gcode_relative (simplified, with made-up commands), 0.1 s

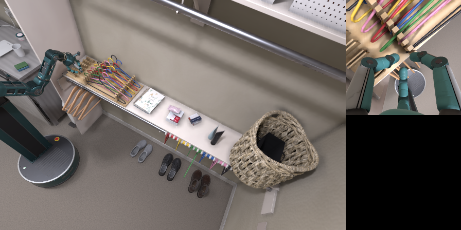R 164 582 1142, 32 26 -91, 44 -89 -11, 27, tips 0 -18 152, 20 12 152, -21 12 152. Base. Camera 1252 -64 2320, -19 52 -83, 84 52 14

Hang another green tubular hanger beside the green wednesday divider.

G91 G1 X13.0 Y14.3 Z8.6 A-0.3 B0.5 C-4.1 S26.5
